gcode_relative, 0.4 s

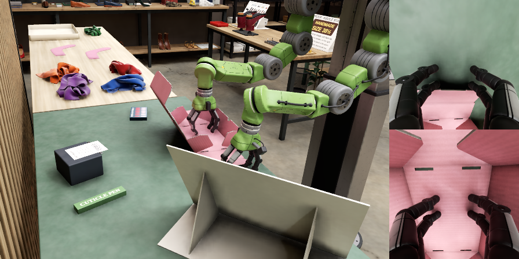R 524 -184 18, 0 1 -100, -99 14 0, 54, tips 18 -35 146, 18 35 147, -18 35 147, -18 -36 147. L 580 156 28, 11 -7 -99, 99 -3 11, 60, tips 18 38 146, 18 -38 146, -18 -37 146, -18 39 147. Base. Camera 1179 935 637, -43 -79 -43, -88 47 4

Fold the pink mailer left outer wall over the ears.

T1 G91 G1 X0.3 Y-0.3 Z-0.2 A0.0 B0.0 C0.0 S55.2
T2 G91 G1 X-0.1 Y-2.7 Z3.8 A-1.2 B2.6 C-0.6 S59.6
